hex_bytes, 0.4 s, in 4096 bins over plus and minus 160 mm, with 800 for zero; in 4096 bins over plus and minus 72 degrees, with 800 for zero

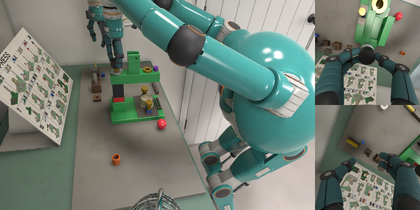R -234 392 960, 0 100 0, 76 0 -65, 55, tips 0 -37 145, 12 35 147, -12 36 146. L -122 359 712, 1 100 0, 41 0 -91, 31, tips 0 24 145, 12 -23 146, -12 -24 146. Base. Camera 599, 3 61 80, 100 -5 0

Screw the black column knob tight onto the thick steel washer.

8008008008008008008F88008008008008008008008008007FA7FD8067FD7ECBEFDF8800800800800800800800800800800800800
